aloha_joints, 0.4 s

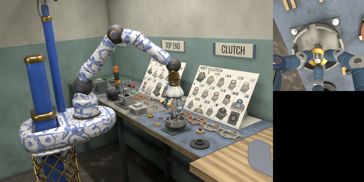R joints 33 34 -2 94 1 53 0, 465 -284 96, -1 0 -100, 82 -58 0, 22, tips 0 -19 145, 17 9 146, -17 9 146. Torso joints 514. Base. Camera -182 -1390 580, 36 90 -27, 92 -39 -8
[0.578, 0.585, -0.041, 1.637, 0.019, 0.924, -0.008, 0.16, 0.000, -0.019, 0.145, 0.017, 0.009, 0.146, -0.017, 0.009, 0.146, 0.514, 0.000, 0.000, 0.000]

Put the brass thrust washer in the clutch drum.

[0.578, 0.604, -0.041, 1.643, 0.020, 0.899, -0.008, 0.05, 0.000, -0.014, 0.143, 0.008, 0.005, 0.142, -0.009, 0.005, 0.142, 0.514, 0.000, 0.000, 0.000]
